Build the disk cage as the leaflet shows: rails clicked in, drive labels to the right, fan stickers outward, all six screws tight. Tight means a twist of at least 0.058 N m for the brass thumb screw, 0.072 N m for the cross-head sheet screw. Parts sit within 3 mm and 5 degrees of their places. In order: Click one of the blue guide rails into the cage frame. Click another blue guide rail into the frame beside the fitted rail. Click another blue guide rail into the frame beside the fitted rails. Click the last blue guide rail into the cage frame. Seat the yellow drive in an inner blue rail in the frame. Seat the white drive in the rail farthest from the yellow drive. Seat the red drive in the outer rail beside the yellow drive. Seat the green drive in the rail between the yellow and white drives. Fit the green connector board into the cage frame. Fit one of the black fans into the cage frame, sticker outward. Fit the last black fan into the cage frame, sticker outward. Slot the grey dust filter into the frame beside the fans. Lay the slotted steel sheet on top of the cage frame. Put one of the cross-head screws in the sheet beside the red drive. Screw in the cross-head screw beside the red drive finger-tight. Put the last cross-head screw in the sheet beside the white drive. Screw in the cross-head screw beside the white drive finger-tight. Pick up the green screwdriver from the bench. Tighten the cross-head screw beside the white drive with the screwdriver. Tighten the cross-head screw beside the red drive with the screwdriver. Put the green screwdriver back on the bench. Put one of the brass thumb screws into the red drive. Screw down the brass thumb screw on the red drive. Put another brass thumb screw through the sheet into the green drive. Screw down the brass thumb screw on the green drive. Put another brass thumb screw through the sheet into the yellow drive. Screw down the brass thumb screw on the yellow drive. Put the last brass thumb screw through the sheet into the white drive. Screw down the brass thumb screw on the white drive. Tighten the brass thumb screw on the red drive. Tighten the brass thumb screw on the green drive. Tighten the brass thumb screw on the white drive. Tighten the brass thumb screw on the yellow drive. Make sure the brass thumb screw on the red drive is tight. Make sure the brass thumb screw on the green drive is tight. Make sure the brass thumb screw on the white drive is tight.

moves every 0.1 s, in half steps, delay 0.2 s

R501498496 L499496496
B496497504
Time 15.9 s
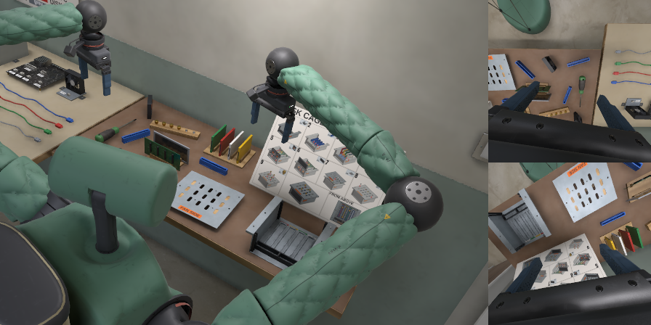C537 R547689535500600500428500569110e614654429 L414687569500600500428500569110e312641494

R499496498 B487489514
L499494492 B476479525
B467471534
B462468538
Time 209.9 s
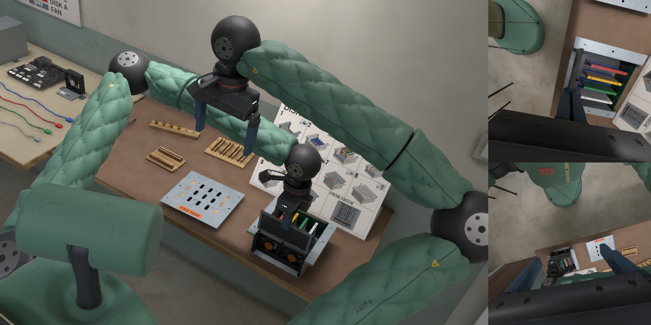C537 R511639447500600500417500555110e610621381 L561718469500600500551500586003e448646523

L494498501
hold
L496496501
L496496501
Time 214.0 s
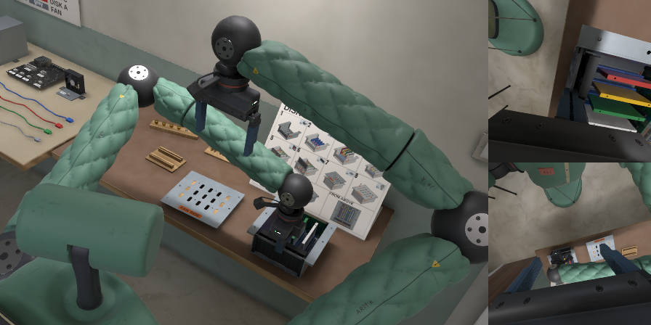C537 R512639447500600500417500555110e610621381 L561742469500600499551501586003e453658527

hold
L498504498500500500510
L498504498500500500506
hold
L498502498
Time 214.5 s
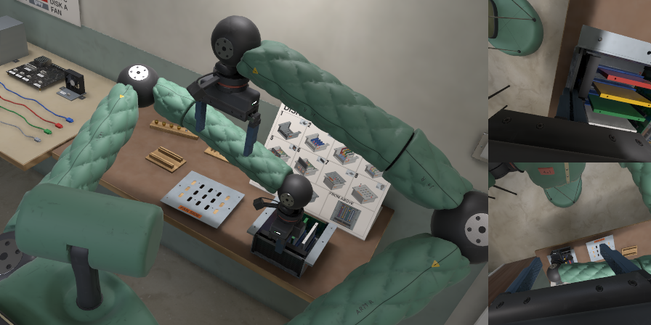C537 R511639447500600500417500555110e610621381 L560742469500600500551500586007e453658527

hold
hold
hold
hold
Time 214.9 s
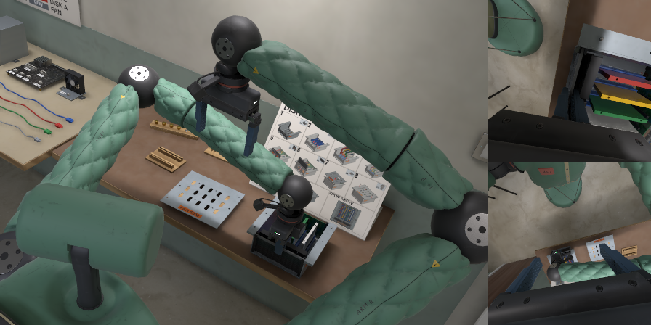C537 R512639447500600500417500555110e610621381 L561743469500600500551501586007e453658527

hold
R492528515500500500470 L498460500500504500500e494490499
R485560533500498500500 L495426505500512500500e483478496
R479582546 L478430532500530500500e461492510
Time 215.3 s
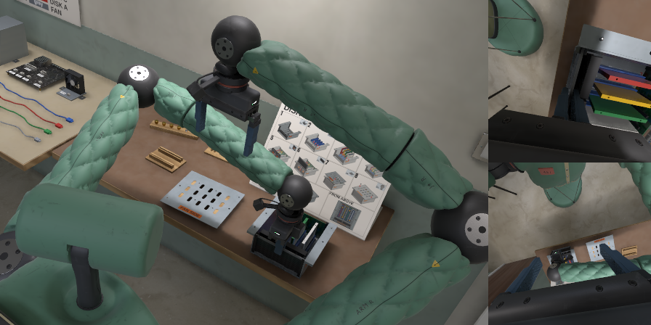C537 R511641448500600500417500555106e611622383 L561739469500600500552501585007e452656527

R476596556500498500500 L463454562500546500500e439516525
R477606560500496500500 L449478593500556500500e422536534
R476602558 L441502606500558500500e414546535
R478602556502496500500 L436510613500558500500e410550534
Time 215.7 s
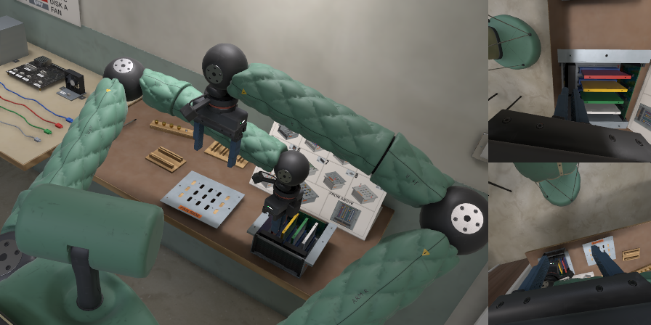C537 R507662460500600499416500554080e610629395 L554729482500600500576501565007e439657531

R478602554 L436510613500556500500e413548527
R480602554502498500500 L440510610500556500500e418548522
R480604556500496500500 L438508613502558500500e422548518
R480602556 L438510613502558500500e427544513
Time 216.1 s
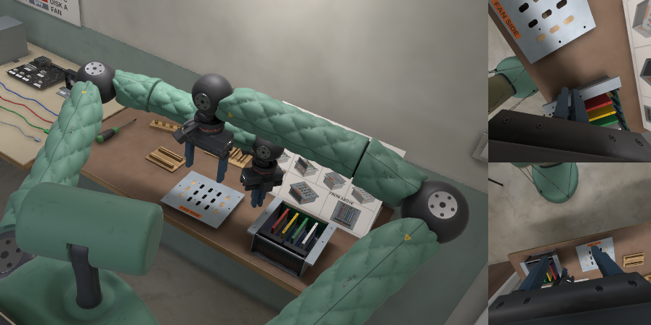C537 R502686473500600500414500552080e609639408 L540732507500600499597501526007e418666537

R480606556502498500500 L438512613502558500500e430542508
R480602556502496500500 L442510610502556500500e438538505
R482600555 L441510608502554500500e446538504
R482602555502498502500 L446516599502550500500e454534503
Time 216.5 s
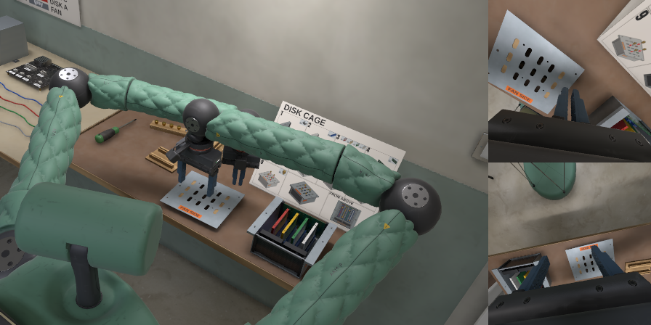C537 R498710486501600499413501549080e605650422 L526735533500600499598500482007e400674538

R482600553502496502500 L457524579502542500500
R483598551 L475532546500526502500
R486586545502498500500e479558546 L494532513
R492564526e484540531 L502518498
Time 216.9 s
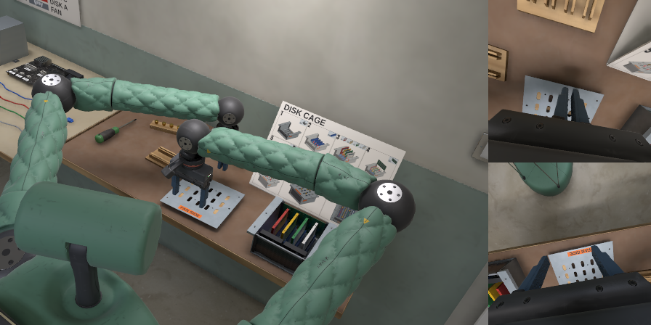C537 R493733499500600499412500547080e600663434 L517741551500600499589500454007e391681539

R497540507 L501502494502500500500
R500514500
R500502498
hold
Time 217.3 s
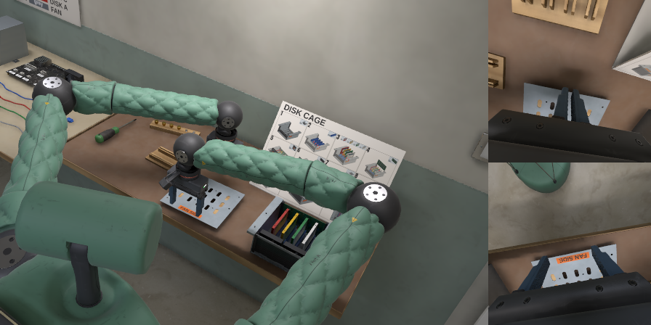C537 R492743503500600500412500547080e598668438 L517743550500600500588500453007e391682539

hold
hold
hold
hold
